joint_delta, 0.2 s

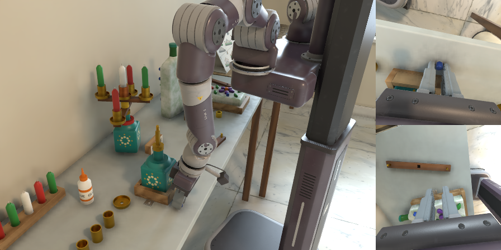R joints 26 27 29 105 1 18 -127, 373 -339 182, 1 0 -100, -98 -17 -1, 19. L joints 94 59 29 106 -43 -22 -37, 99 473 17, 25 7 -97, -25 97 0, 16. Torso joints 806. Base. Camera -341 1036 659, 52 -70 -49, -80 -60 2

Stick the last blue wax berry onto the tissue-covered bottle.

R500500500500500500500499 L501500500501499501500493 B500500500
